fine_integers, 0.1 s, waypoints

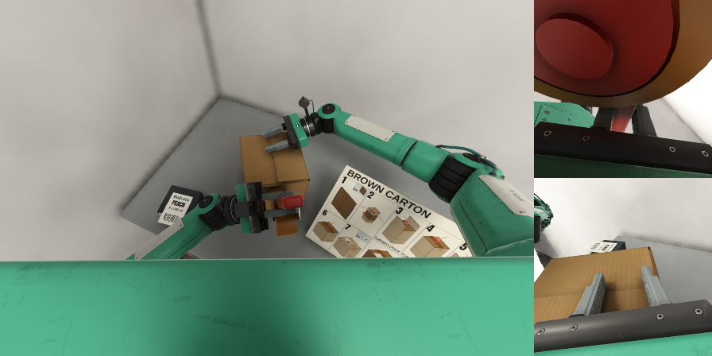R 608 -5 223, -20 94 -28, 98 21 1, 50. L 325 -51 358, -11 -87 48, 88 14 46, 23. Base. Head 0 58. Camera 120 1 789, 52 -1 -85, -1 -100 0
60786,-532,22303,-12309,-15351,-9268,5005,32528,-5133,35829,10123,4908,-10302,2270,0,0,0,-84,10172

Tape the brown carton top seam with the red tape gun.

60824,-984,21476,-12409,-15568,-9078,5030,33542,-4986,38366,10287,4677,-10106,0,4,-10,-4,-81,10171
